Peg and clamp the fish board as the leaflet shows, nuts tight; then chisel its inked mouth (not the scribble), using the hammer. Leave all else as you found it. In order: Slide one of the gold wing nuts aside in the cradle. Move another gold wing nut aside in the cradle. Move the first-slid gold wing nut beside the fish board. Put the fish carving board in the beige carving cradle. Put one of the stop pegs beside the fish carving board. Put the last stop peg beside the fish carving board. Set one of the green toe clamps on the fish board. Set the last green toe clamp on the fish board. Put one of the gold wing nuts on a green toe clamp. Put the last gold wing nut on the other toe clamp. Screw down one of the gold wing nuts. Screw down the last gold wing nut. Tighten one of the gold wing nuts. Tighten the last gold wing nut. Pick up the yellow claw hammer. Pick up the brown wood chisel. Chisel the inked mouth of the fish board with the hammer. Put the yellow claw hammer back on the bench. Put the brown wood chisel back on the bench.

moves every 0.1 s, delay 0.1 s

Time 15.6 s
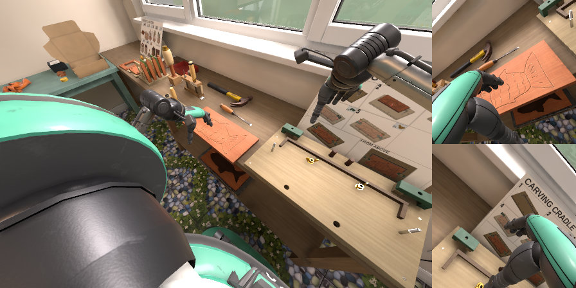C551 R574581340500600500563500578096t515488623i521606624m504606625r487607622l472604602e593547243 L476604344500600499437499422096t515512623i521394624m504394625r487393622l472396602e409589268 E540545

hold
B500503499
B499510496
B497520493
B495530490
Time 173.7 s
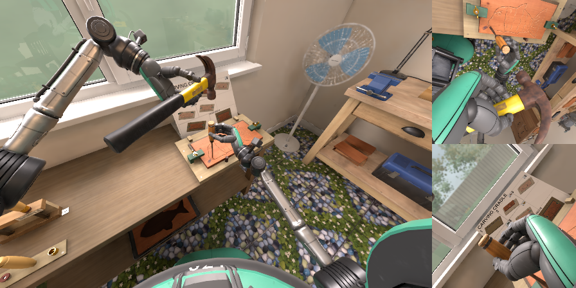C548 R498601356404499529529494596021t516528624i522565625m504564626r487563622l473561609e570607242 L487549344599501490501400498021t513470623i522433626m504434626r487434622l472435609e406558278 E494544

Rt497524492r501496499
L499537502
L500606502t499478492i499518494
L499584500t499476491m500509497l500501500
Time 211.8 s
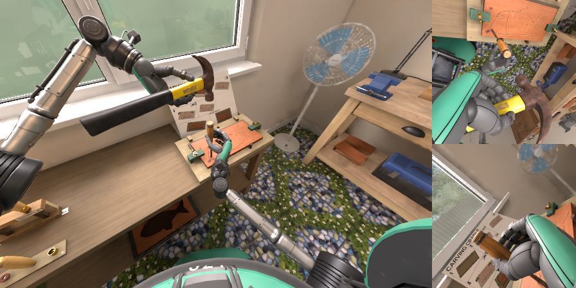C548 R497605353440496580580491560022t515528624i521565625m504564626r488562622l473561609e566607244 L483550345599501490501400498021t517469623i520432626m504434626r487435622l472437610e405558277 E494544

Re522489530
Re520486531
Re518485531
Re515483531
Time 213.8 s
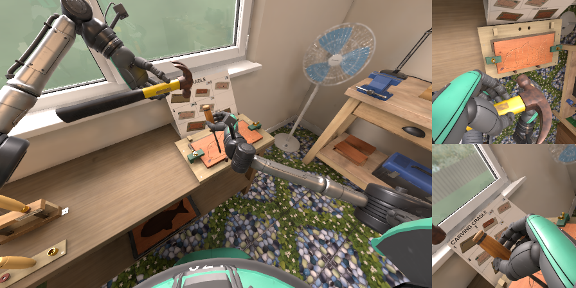C548 R497587354426531559560490580021t515528624i521565625m504564626r487561622l473561609e596582273 L464553352591531472521408467021t516469624i522433626m504434626r487435622l473436610e406548281 E494544

R500498499499495500500e508490502 L498499501503501502500
R501498500500496499500 L499499501502501502500t496475490m501508497
R501498500500496499500 L500499502502501501500
R496497499500494500500e507482511 L500499502502502501500
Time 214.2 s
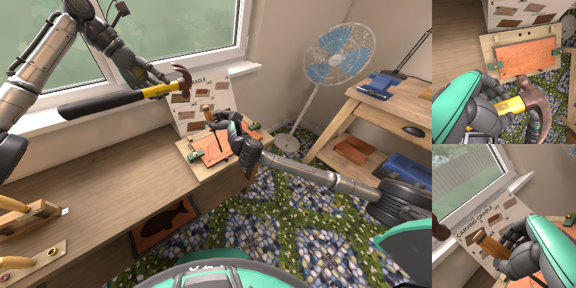C548 R497586354420533550550490586021t515528624i521565625m504564626r487561622l473561609e600578274 L463554354588537471525411461021t516470624i522433626m504434626r487435622l473436610e406547281 E494544

R489495496500493500500e508460526 L499499501503502502500
R495497498500495499500e509442532 L498499501503501502500
R507499502499496498500e509433527 L498500502503502502500
R511499504498494498500e507436519 L498501503503503503500
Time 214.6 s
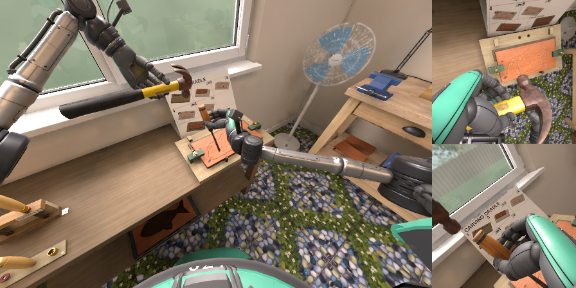C548 R494585353417533544544490589021t515528624i521565625m504564626r487561622l473561609e602564283 L462554355587540470526413457021t515470624i522433626m505434626r487434622l473436610e406546282 E494544

R508496504498492498500e503451511 L499500504505503504500
R504496502498491498500e505471502 L499500504505503504500
R502496502498488497500e506483497 L497501505506504505500
R501495502498484497500e508487494 L496502507508506507500
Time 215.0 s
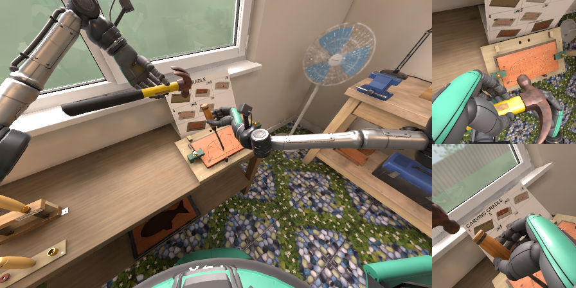C548 R497585354413536534534491594021t515528624i521565625m504564626r487561622l473561609e605543288 L461556357583547469528417451021t515470624i522433626m505434626r487434622l473435610e407545282 E494544

R501494502498482497500e507484495 L496503508510507508500
R502493503498481497500e503483498 L496503508510507508500
R501493503498480497500e499485501 L496503508510507508500
R500493503498480497500 L496503509510507508500
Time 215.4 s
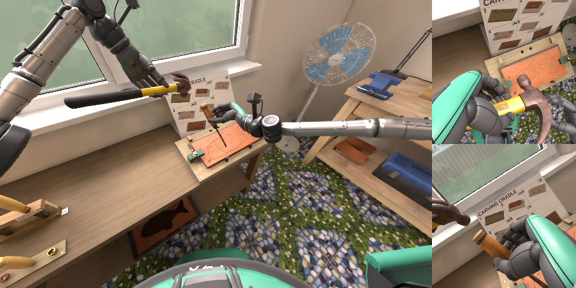C548 R497583355410540515513493599021t515528624i521565625m504564626r487561622l473561609e607537286 L460558360575558468531426440021t515470624i522433626m505434626r487434622l473435610e408543283 E494544

R500493502498481496500 L496503508510507508500
R501495502498481496500e497516502 L496503508510507508500
R500495503498482497500e495522503 L497502507509506507500
R501497502498485497500e493519505 L497502506508505506500
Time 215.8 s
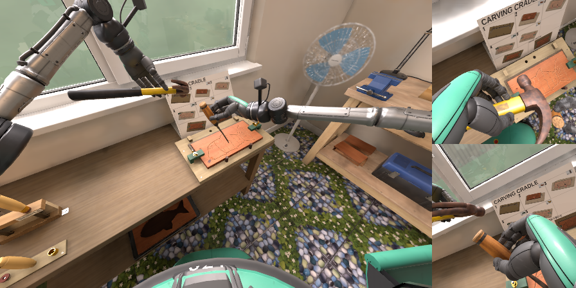C548 R497581355412545484480496598021t515528624i521565625m504564626r487561622l473561609e606539287 L457561364563572470532441426021t515470624i522434626m505434626r487434622l473435610e409542284 E494544

R500496501499489498500 L498500504506504505500
L498498501
Lt498475490i499517495m500507498r501503500
R501499498500500500500
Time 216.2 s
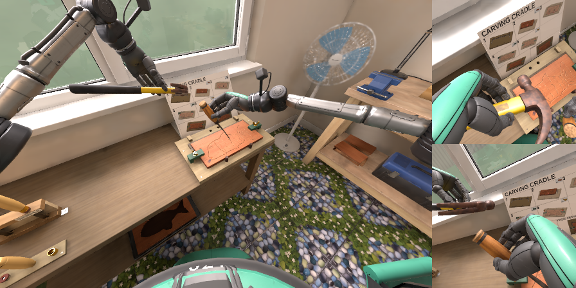C548 R497580356417547469465499594021t515528624i521565625m504564626r487561622l473561609e604543288 L456562366556578472531450419021t515470624i522434626m505434626r487434622l473435610e409542284 E494544

hold
hold
B500500502
B500500512
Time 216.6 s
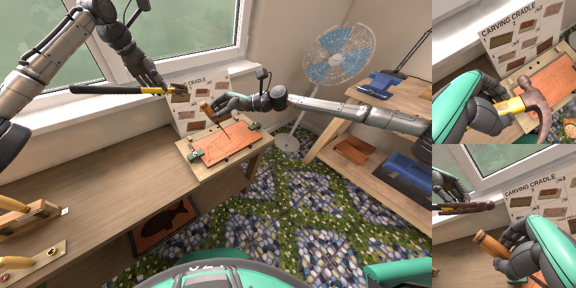C548 R497580356417547469465500594021t515528624i521565625m504564626r487561622l473561609e604544288 L456563366556578472531450419021t515470624i522434626m504434626r488434622l473435610e409542284 E494544

Lt498476491i499516495r500504499 B500501528
B501501543
B501501555
B501502565
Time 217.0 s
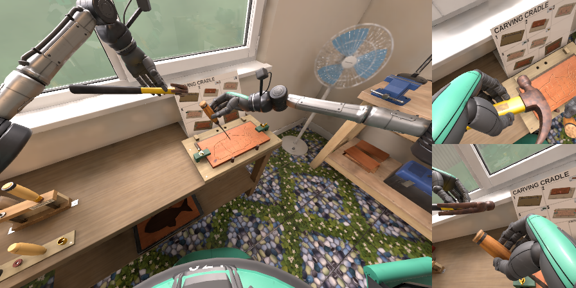C548 R497580356417547469465499594021t515528624i521565625m504564626r487561622l473561609e604544288 L456563366556578472531450419021t515470624i521433626m504434626r487434622l473435610e408542284 E494544

B501502571
B501502574
B501501573
B501501567
